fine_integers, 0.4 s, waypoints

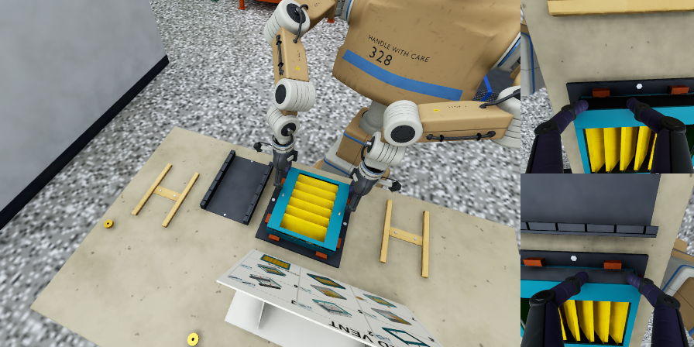R 489 -129 56, -1 10 -100, -96 -26 -2, 55, tips 0 -36 146, 0 36 147. L 434 72 58, 3 -5 -100, 96 28 2, 55, tips 0 36 146, 0 -35 147. Base. Camera 894 86 740, -45 -35 -82, -60 80 -1
48940,-12908,5617,-24366,18616,1005,5478,0,-3565,14612,0,3572,14668,43419,7164,5819,18556,24620,-366,5506,0,3616,14582,0,-3549,14669,0,0,0

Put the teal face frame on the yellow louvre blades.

48571,-13773,8632,-24377,18475,1105,5632,0,-3617,14605,0,3631,14604,43198,7630,9172,18515,24510,-535,4590,0,3111,14582,0,-3038,14678,-38,58,1
